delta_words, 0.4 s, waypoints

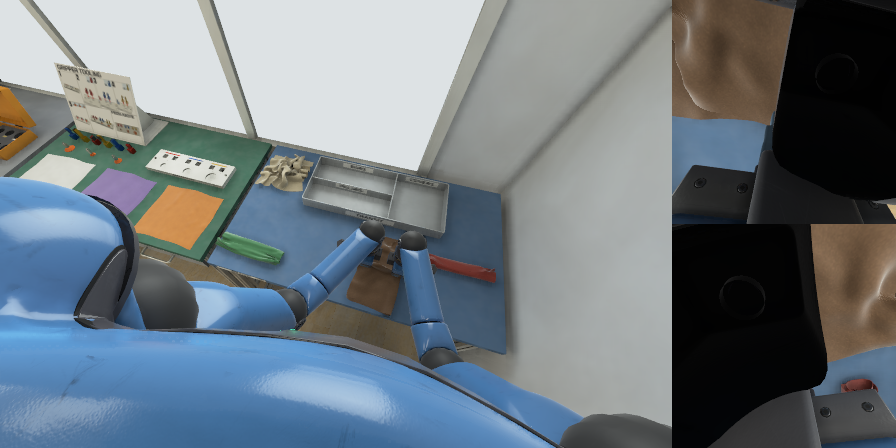R 215 868 318, 0 100 0, 29 0 96, 7. L 105 866 354, 1 100 0, -29 0 -96, 5. Base. Camera 896, 0 86 51, 100 0 0

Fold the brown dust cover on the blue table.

R up 14 tipaway 0 close 5 L left 1 up 14 near 1 tipaway 0 open 1 B500500500
